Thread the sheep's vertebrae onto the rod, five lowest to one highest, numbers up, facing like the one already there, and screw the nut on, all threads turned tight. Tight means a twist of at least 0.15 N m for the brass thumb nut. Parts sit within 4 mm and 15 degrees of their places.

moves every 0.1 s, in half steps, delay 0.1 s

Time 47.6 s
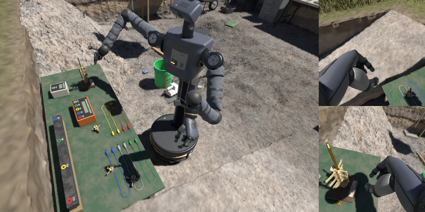C546 R365714580458590488466497594008t515530624i515564626m507543574r490540566l478539560e441625605 L528677359453586480458497591008t515470624i516437625m506456574r490460566l479461560e587696417

B515500528
R498502492502500499500 L499504494 B521501539
R497500490 L501504493 B527501550
B531502558
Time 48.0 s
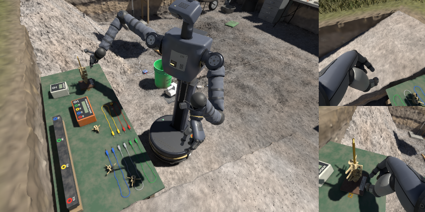C546 R357715556459590484457497590008t515530624i515564626m507543574r490540566l478539560e428625584 L540677352455586476449498586008t515470624i516437625m506456574r490460566l479461560e595696414

L503502496 B535502564
B539503570
R501498497 B541503574
L503502496 B542503578
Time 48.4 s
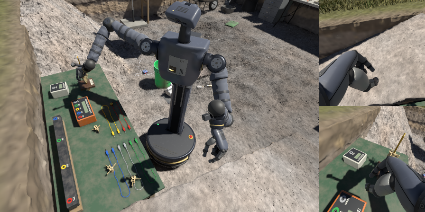C546 R348714503463590476440497580008t515530624i515564626m507543574r490540566l478539560e411625543 L568677339461586467433498574008t515470624i516437625m506456574r490460566l479461560e610696411

L504502498 B543503578
R503498501500498500500 B543503578
B542503576
B539503571
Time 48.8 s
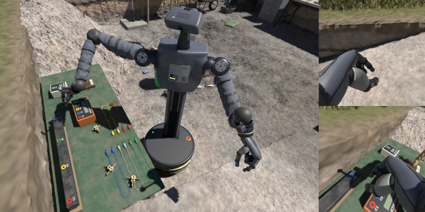C546 R349715446469590469425497566008t515530624i515564626m507543574r490540566l478539560e403625506 L599677332468586460419497559008t515470624i516437625m506456574r490460566l479461560e622696411

B536503565
B532502558
B527502549
L497498504 B522501539
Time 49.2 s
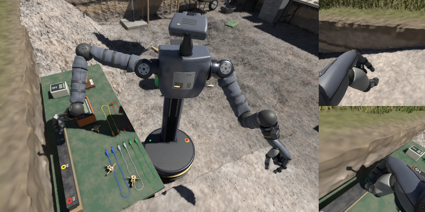C546 R362715393476590464413497549008t515530624i515564626m507543574r490540566l478539560e403625462 L630677331477586455409497542008t515470624i516437625m506456574r490460566l479461560e636696414

R498500505 B517501529
R496500506 B510501518
L496496502 B504501509
R497498508498502501500 L496496502
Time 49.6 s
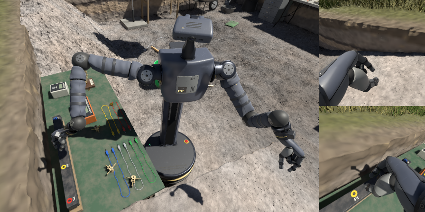C546 R372715369480590462409497541008t515530624i515564626m507543574r490540566l478539560e406625442 L644677332481586453406497533008t515470624i516437625m506456574r490460566l479461560e643696416

hold
R501500502500500500500
hold
R501500497
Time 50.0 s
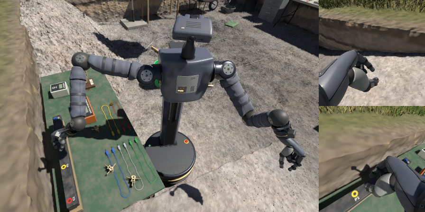C546 R371714370479590461409497541008t515530624i515564626m507543574r490540566l478539560e406625442 L643677333481586452406497533008t515470624i516437625m506456574r490460566l479461560e642696415

hold
hold
hold
hold
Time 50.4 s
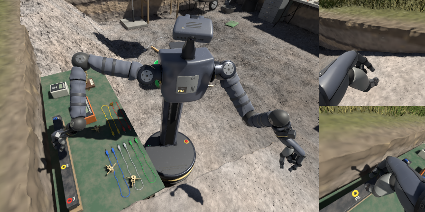C546 R371714370479590461409497541008t515530624i515564626m507543574r490540566l478539560e406625442 L644677333481586452405497533008t515470624i516437625m506456574r490460566l479461560e642696416

R510502497500490500500t500498500i500502500 B500500500
R521506494500480500500
R532508493500470500500
R540510491500460500500
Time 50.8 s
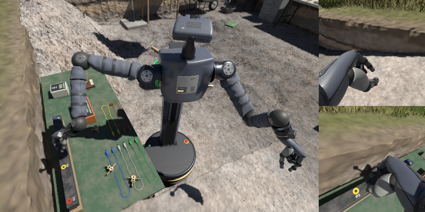C546 R375715369483590460405497532011t515529625i515565626m507544574r490540566l478539560e406623443 L644677333481586453405497533008t515470624i516437625m506456574r490460566l479461560e642696416

R547514488500450500500
R555516484499446498500
R557516485499444498500
R557518485500442500500
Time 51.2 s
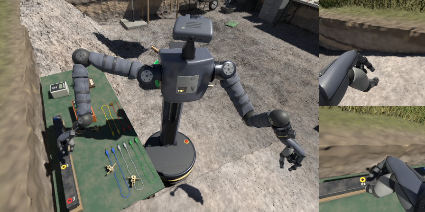C546 R386718366499590456400497495011t515528625i515565626m507544574r490540566l478539560e407620445 L644677333481586453405497533008t515470624i516437625m506456574r490460566l479461560e642696416

R556518483500442500500
R555518481499442498500
R555518481499442498500
R556518483502442499500
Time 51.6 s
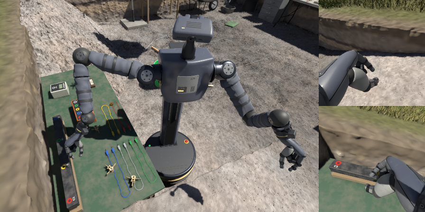C546 R397722363516590459409497458011t515528625i515565626m507544574r490540566l478539560e407621446 L644677333481586452405497533008t515470624i516437625m506456574r490460566l479461560e642696416

R557518480502444499500e493528508
R557518480500444500500e492536506
R557518480499442498500e493534499
R557520480499442498500
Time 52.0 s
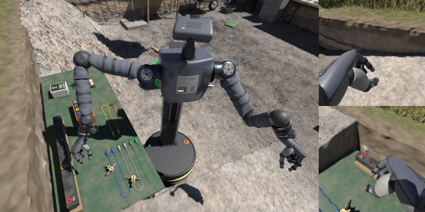C546 R412727359533590472439498421011t515528625i515565626m507544574r490540566l478539560e405628447 L644677333481586452406497533008t515470624i516437625m506456574r490460566l479461560e642696416

R556520479500444500500
R556520479500444500500
R557522480502444499500
R559520480500442500500
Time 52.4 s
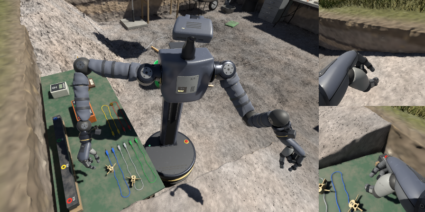C546 R423731355541590486472498404011t515528625i515565626m507544574r490540566l478539560e404635444 L644677333481586452406497533008t515470624i516437625m506456574r490460566l479461560e643696415

R559522480500442500500
R561522479500444500500
R559524480502444499500
R559524480502444499500
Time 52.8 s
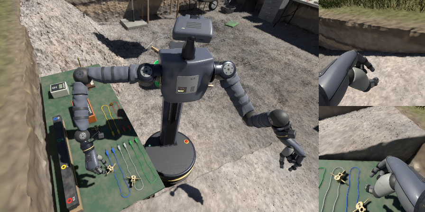C546 R438736351543590508520499402011t515528625i515565626m507544574r490540566l478539560e405646430 L644677333481586452405497533008t515470624i516437625m506456574r490460566l479461560e642696416

R559526480500444500500
R560526481500442500500
R560526481500442500500
R560528481500444500500e539538416
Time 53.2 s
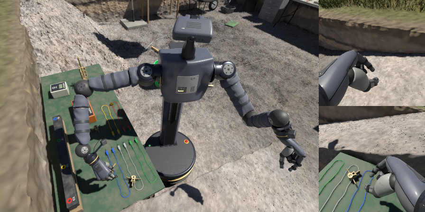C546 R450742348536590526559499419011t515528625i515565626m507544574r490540566l478539560e410656415 L644677333481586452405497533008t515470624i516437625m506456574r490460566l479461560e642696416

R558532482501444502500e547538419
R555532481501444502500e554542420
R549534487500448500500e557540427
R543530488500456500500
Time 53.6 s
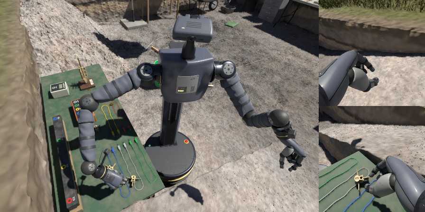C546 R462749344522590538587500451011t515528625i515565626m507544574r490540566l478539560e421664398 L644677333481586453405497533008t515470624i516437625m506456574r490460566l479461560e642696416

R531526491500466500500
R520520495500476500500
R511510499500486500500
hold
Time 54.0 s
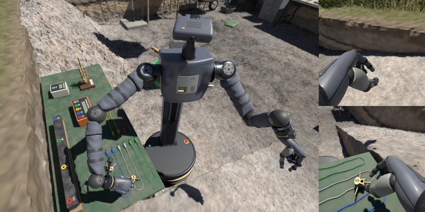C546 R467754343513590542596499472011t515528625i515565626m507544574r490540566l478539560e429669390 L644677333481586453405497533008t515470624i516437625m506456574r490460566l479461560e642696416

R500500500
hold
R500504500
R504524496500498500500
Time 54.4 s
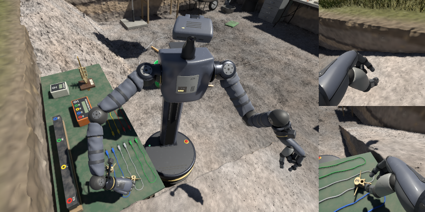C546 R467754343512590542596499473011t515528625i515565626m507544574r490540566l478539560e429669390 L644677333481586452405497533008t515470624i516437625m506456574r490460566l479461560e642696416

R512546492500496500500t500501500i500499500
R511554495
R504548498i500498500
R500536500t500505499i501494499r500500499l501500499
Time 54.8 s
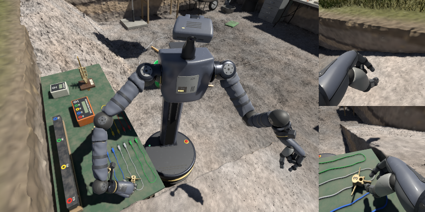C546 R469764342512590543597499475010t515529625i515564626m507544574r490540566l478539560e437676387 L644677333481586453405497533008t515470624i516437625m506456574r490460566l479461560e642696416

R498526501t500503500i500498500r501500500l501500500
R500512500t500505499i501495499l500500499
Rt499500500i500501500l500500501
Rr499500500
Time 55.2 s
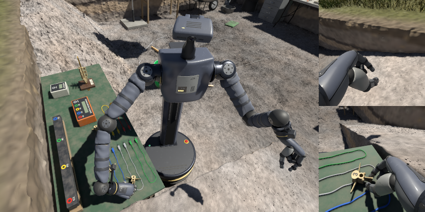C546 R469768342512590543597499475004t515533624i516560625m507544574r491540566l479539560e440679386 L644677333481586453405497533008t515470624i516437625m506456574r490460566l479461560e642696416

hold
Rt500503500i500497500
Rt500504500i500496500
Rt500504500i500496500l500500499
Rt500504500i500496500
Rt500504500i500496500
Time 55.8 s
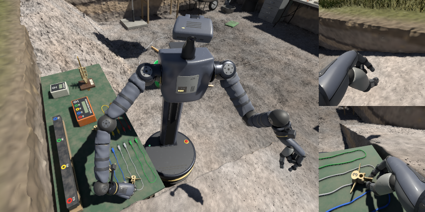C546 R469768342512590543597499475000t515536624i516557625m507544574r490540566l479539560e440679386 L644677333481586453405497533008t515470624i516437625m506456574r490460566l479461560e642696416

Ri500495500
Rt501500500i500498500
Rt501505498i501494497m500500499r500500499
Rt501511496i502489495m500500497r500500497l501500497
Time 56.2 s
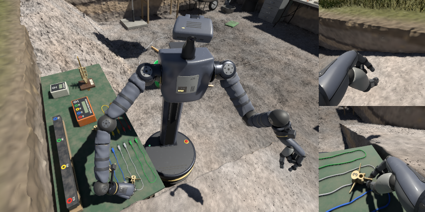C546 R469768342512590542597499475000t515538625i516555626m507544574r490540566l478539559e440679386 L644677333481586452405497533008t515470624i516437625m506456574r490460566l479461560e642696416

Rt501514495i502487495
Ri502488495m500500497r500500497
R500490500m500500497r500500497l501500498
R500476500i502488495m500500497l501500498
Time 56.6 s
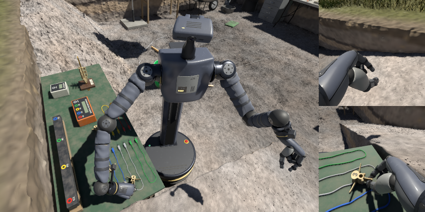C546 R469768342512590543597499475000t515539624i516554625m507544570r490540562l479539556e439678386 L644677333481586453405497533008t515470624i516437625m506456574r490460566l479461560e642696416

R498450501m500500497r500500497l500500498
R498422501
R499398498m500500497r500501497l500500498
R500386500
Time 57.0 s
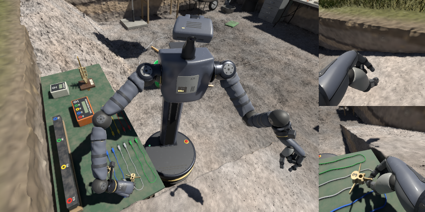C546 R469755342511590542597500475000t515539624i516554625m507544567r490540559l479540554e430668390 L644677333481586453405497533008t515470624i516437625m506456574r490460566l479461560e642696416

R501382502m500500497r500501498l500501498
R500382500
R500380500
R500380500t502513495m500501499r500501499l500501499
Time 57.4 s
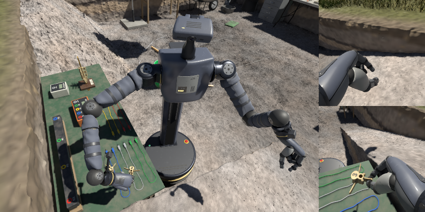C546 R469733342511590542597500475000t515539624i516554625m507544564r490541557l478540552e423658394 L644677333481586452405497533008t515470624i516437625m506456574r490460566l479461560e642696416

R500382500
R502382499
R500382500r500502499e489458510
R500384500
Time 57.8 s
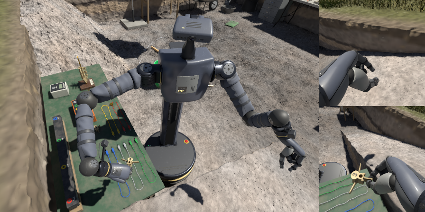C546 R469707342512590542597499475000t515539624i516554625m507545563r490542556l478541551e418649398 L644677333481586452405497533008t515470624i516437625m506456574r490460566l479461560e642696416

R501394502
R501410502
R500430500
R499448498
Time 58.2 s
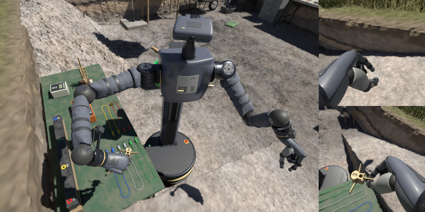C546 R469682342512590542597499475000t515539624i516554625m507545563r490543556l478541551e417642400 L644677333481586452405497533008t515470624i516437625m506456574r490460566l479461560e642696416

R502472499
R500490500
R500500500
hold
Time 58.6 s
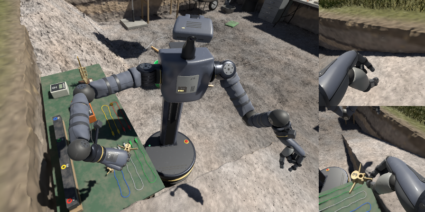C546 R469677342512590542597500475000t515539624i516554625m507545563r490543556l478541551e417641399 L644677333481586453405497533008t515470624i516437625m506456574r490460566l479461560e642696416

hold
hold
B496500500
B486500500
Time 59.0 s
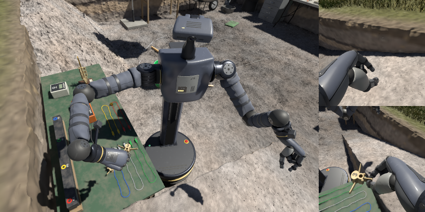C546 R469677342512590543597499475000t515539624i516554625m507545563r490543556l478541551e417641399 L644677333481586453405497533008t515470624i516437625m506456574r490460566l479461560e642696416

B471500500
R498494510498500501500 B458500501
B448500501
B442500501
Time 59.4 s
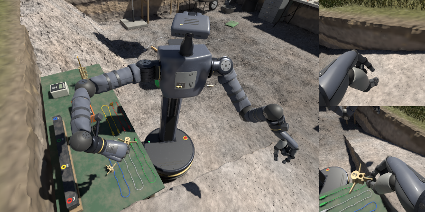C546 R466677358511590543597500475000t515539624i516554625m507545563r490543556l478541551e415641416 L641677349481586453406497533008t515470624i516437625m506456574r490460566l479461560e640696432

B440500501
B444500501
B453500500
B465500500
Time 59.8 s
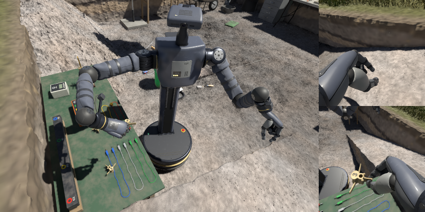C546 R463677383511590542597500475000t515539624i516554625m507545563r490543556l478541551e411641440 L638676374481586452405497533008t515470624i516437625m506456574r490460566l479461560e636696456

B479500500
B492500498
B500500490
B502500477
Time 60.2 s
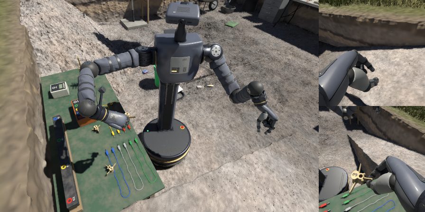C546 R461677388511590542597500474000t515539624i516554625m507545563r490543556l478541551e410641446 L636677378481586452406497533008t515470624i516437625m506456574r490460566l479461560e635696461

R497502499 L496500497 B501500463
B500500451
R493498508 L494494505 B499500442
B500500434
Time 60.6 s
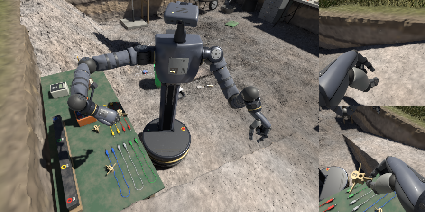C546 R444677399517590540592500461000t515539624i516554625m507545563r490543556l478541551e401641463 L616677365475586456411497546008t515470624i516437625m506456574r490460566l479461560e627696447

L499502498 B500500428
B500500425
L497500499 B500500424
B500500424
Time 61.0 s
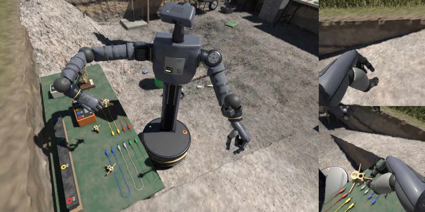C546 R421677421526590536581500442000t515539624i516554625m507545563r490543556l478541551e393641493 L580677350465586462423497564008t515470624i516437625m506456574r490460566l479461560e609696428

B500500427
B500500433
B500500442
L504500500 B500500451
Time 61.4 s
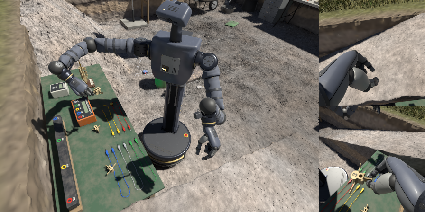C546 R403677446532590529568500427000t515539624i516554625m507545563r490543556l478541551e391641522 L545677344459586470438497578008t515470624i516437625m506456574r490460566l479461560e589695414

L504500500 B500500462
L504500500 B500500474
B500500488
R504500496 L506500499
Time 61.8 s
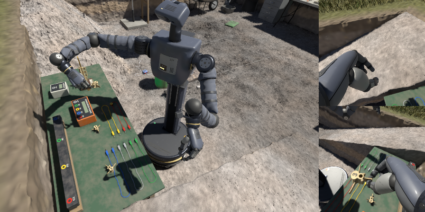C546 R398677457535590527562500421000t515539624i516554625m507545563r490543556l478541551e392641533 L532677343456586474445498583008t515470624i516437625m506456574r490460566l479461560e582696410

L505502497
hold
hold
hold
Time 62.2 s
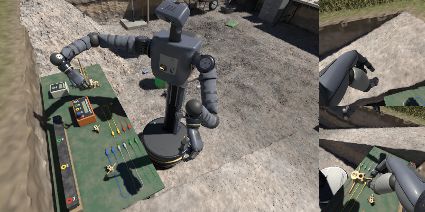C546 R399677456534590527562500421000t515539624i516554625m507545563r490543556l478541551e392641533 L532677343456586474445497583008t515470624i516437625m506456574r490460566l479461560e581696410

R490500512500510500500
R480500523500520500500
R466498535500530500500
R455498540499538498500
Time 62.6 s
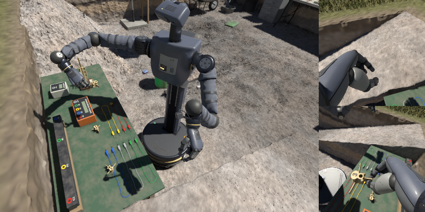C546 R395677460538590522551500414000t515539624i516554625m507545563r490543556l478541551e393641540 L532677343456586474445497583008t515470624i516437625m506456574r490460566l479461560e581696410

R443500546499548498500
R434502551500554500500
R432502552500556500500
R432500552499554498500
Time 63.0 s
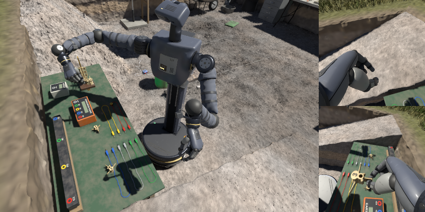C546 R383678468544590508520499402000t515539624i516554625m507545563r490543556l478541551e396642552 L532677343456586474445497583008t515470624i516437625m506456574r490460566l479461560e581696410

R433500554499554498500
R436500554500556500500
R439502557500556500500
R440502559500556500500
